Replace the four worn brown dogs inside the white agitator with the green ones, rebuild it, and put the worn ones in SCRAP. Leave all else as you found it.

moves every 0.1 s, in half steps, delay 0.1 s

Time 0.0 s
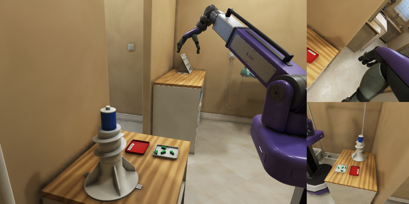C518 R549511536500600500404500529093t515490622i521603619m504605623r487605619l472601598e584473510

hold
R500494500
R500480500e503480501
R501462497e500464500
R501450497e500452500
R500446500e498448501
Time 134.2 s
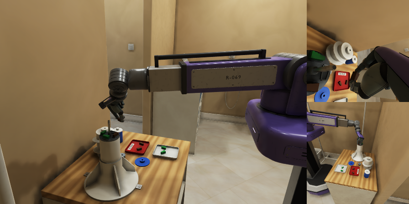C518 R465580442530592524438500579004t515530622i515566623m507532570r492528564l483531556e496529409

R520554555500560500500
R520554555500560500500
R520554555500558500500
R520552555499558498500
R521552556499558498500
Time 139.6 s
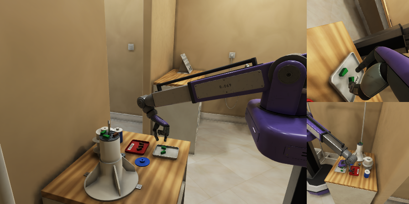C518 R514629487493592462598500482011t515526622i515569623m506537586r491532578l482532570e506571492

R513536499500510500500
R504522500
hold
R502500499
hold
R500500500
R500508500
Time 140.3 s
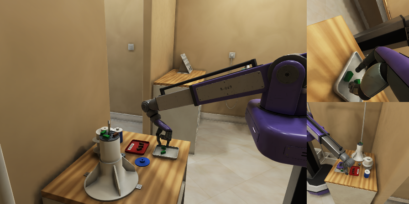C518 R517635487490592462597500475011t515526622i515569623m506537586r491532578l482532570e511577494

R500516500500498500500
R502520499
R503518501t500501500i500498500
R501512502t500504500i501495499
Ri501495499
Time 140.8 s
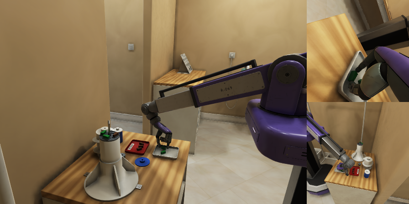C518 R517639487490592462597500476010t515527622i515568623m506537586r491532578l482532570e511581494

Rt500501500i500501500
Rt501505499i500497500m500499499r500499499l501500500
Rt501510497i501491499m500498496r500499496l501499497
R502494499t502512496i502487497l502499496
R499472498500496500500t501506498i501492499m500498496r500499496
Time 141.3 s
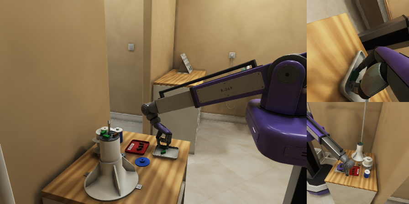C518 R517640487490592462597500476006t515529622i515566623m506535584r491531576l482532568e511581494

R497448497500490500500t501506499m501498496r500499496l502499496
R488438492500474500500m501499496r500499496l501499496
R479438487500458500500t501508498m500499496r500499496l501499496
R471446484500448500500t501511497i501492498m500499496r500499496l501500497
R470458483499444498500t501512496i501490498m500499496r500499496l501500497
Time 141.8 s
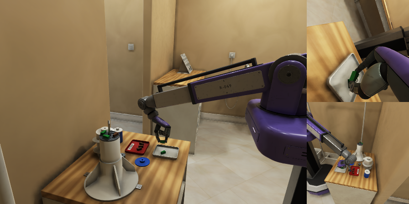C518 R514626485499592461600501498005t515528622i515565623m507533578r492530571l483530562e504568486

R469466479500442500500t501513496i502488497m500499496r500499496
R466466478500440500500t501514496i502486497m500499496r500499496l500500498
R468466477500440500500t501515495i502484496m500499496r500500496
R468466477500440500500m500500497r500500496l500501499
R470466476501442502500m500500497l500501499
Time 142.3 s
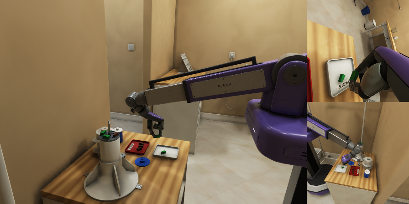C518 R506618480518592465589500546004t515529622i515565623m507532573r492528567l483530558e495562471

R469464474501442502500r500500497
R468464473500440500500
R470464472500442500500
R469462470501442502500
R468460468501440502500
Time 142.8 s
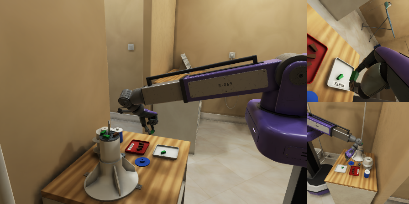C518 R497607473535592481548500588004t515529622i515565623m507532570r492529564l483531556e493552447

R468460468501440502500
R468458468500442500500
R467458466500442500500
R469458464501442502500
R470458461499442503500
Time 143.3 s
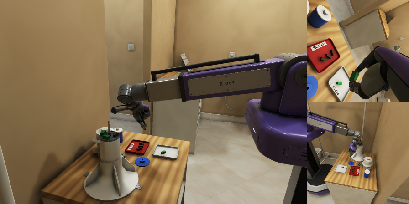C518 R488597465540592502494500600004t515529622i515565623m507532570r492529564l483531556e499543430

R470458461498442501500
R467460460500442500500
R465460456501442502500
R465458452499440503500
R465456450498442501500
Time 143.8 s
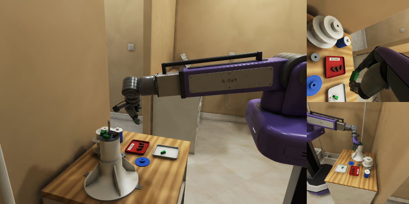C518 R480587456534592521448500585004t515529622i515565623m507532570r492529564l483531556e505535420

R462452445498442501500
R456448436499442503500
R453442429499444503500
R451436425498450501500
R457442434498464501500
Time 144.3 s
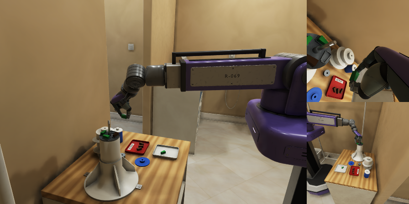C518 R468573440518592536411500546004t515529622i515565623m507532570r492529564l483531556e510525411

R465454446496478502500
R478480466
R489506481498498501500
R497542493t502513496i502487497
R499568498t501508498i501492499
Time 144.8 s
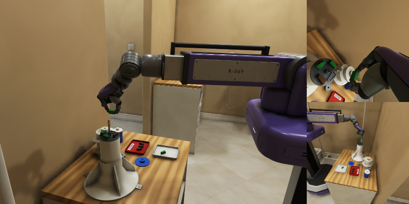C518 R459565427511592538404500529004t515529622i515565623m507532570r492529564l483531556e507518404

R501572502t501507498i501494499m500501501r500501499l501500502
R501558502t501508498i501491499
R503544501t501510497i502490498
R503534501t501509498i501492499l501500501
R503518501t501507498i501493499m500500501
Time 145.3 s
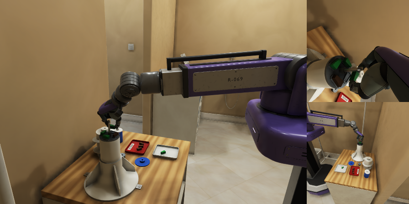C518 R459583427511592537404500529005t515529622i516565623m507533571r492529565l483531557e506532404

Rm500500502r499500499l500500502
Rt500507498r499500500
Rl500500503
hold
hold
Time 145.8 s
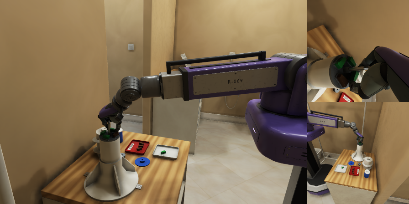C518 R459584427511592537404500529005t515529622i516565623m507533573r492529566l483531558e506533404

R502498504
hold
hold
hold
R502498504502502499500
R500500504504502498500
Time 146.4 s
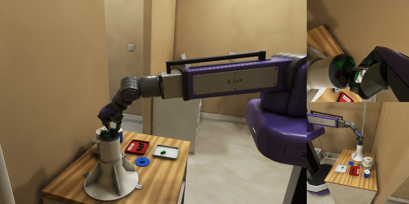C518 R459584427511592537404500529005t515529622i516565623m507533573r492529566l483531559e506533404

R500500504502502499500
R501500502
R501500502
R501502502
R503504501
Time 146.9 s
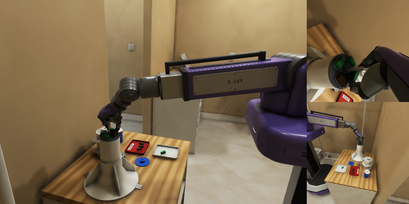C518 R459585428512592538405500530005t515529622i516565623m507533573r492529566l483531559e505534404

R503504501
hold
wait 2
R501500502
Rt501506498i500496499m500500501r500500499
Rt500502500i500499500r500500499l500500501
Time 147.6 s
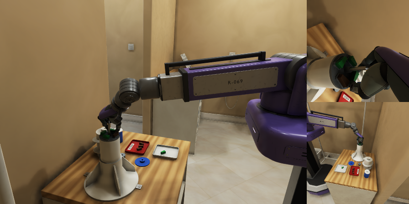C518 R459585428512592538405500530005t515529622i516565623m507533573r492529566l483531559e505534404

Rt500499500i500501500m500500499r500500499l500500499
Rm500500499r500500499l501500500
Rt500499500i500501500r499500500l501500500
Rt500499500i500501500r499500500l500500501
Rt500497500i500503500r499500500
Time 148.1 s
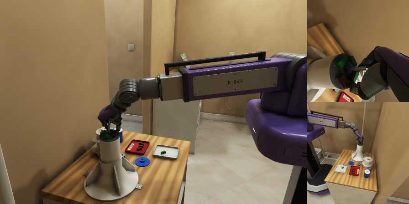C518 R459586428512592538405500530008t515527622i515567623m507533573r492529567l483531558e505535404

Rt500495500i500506500m500501503r500500503l500500503
Rt500496500m500502505l500501505
Rt500498500m499502509r500501503l500501508
Rm499501506r500501503l500501507
Rm500501503r500501503l501500503
